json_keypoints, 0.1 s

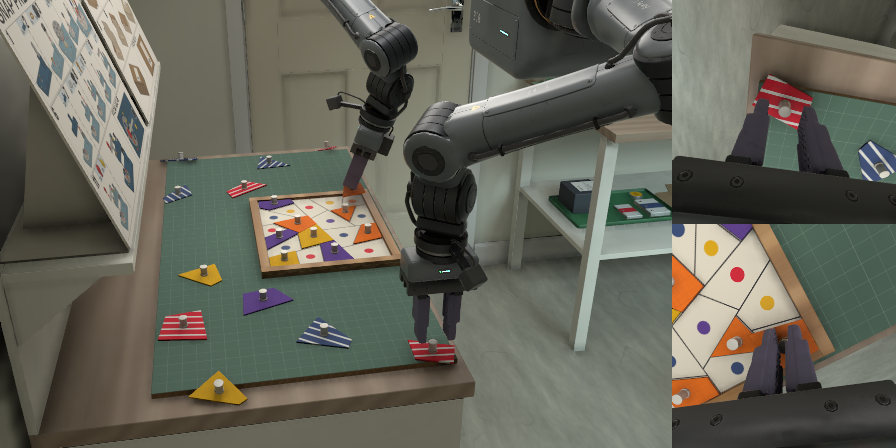R 312 -105 913, 32 -11 -94, -33 -94 0, 10. L 294 406 899, 0 0 -100, 100 0 0, 30. Base. Camera 574 1246 1499, -15 -88 -44, -99 17 -1
{"right": {"points": [273.5, -91.3, 1025.7, 317.1, -90.3, 912.9, 307.1, -119.1, 912.9]}, "left": {"points": [293.3, 406.0, 1019.4, 318.9, 405.7, 899.5, 268.5, 405.8, 899.4]}, "base": [0.0, 0.0, 0.000]}

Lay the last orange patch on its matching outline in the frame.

{"right": {"points": [274.9, -90.6, 1025.1, 316.8, -94.6, 912.3, 310.3, -113.5, 912.3]}, "left": {"points": [294.0, 405.5, 1019.1, 319.7, 405.8, 899.2, 269.3, 405.8, 899.0]}}
